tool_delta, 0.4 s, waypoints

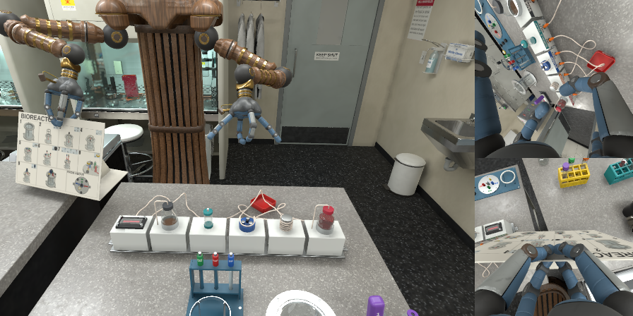R -696 415 1059, -14 84 -53, -48 40 78, 3, tips 0 -10 179, 11 0 179, -1 13 178, -13 2 177. L 42 475 1027, 3 82 -57, -33 54 77, 35, tips 0 28 163, 146 0 157, 0 -27 163, -145 0 158. Base. Camera 812, 1 47 88, 100 -2 0

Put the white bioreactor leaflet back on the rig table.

R361454461519496472497t500517489i479499486m507484490r514494491 L500500500500500500499t500500500i500500500m500500500r500500500 B500500500
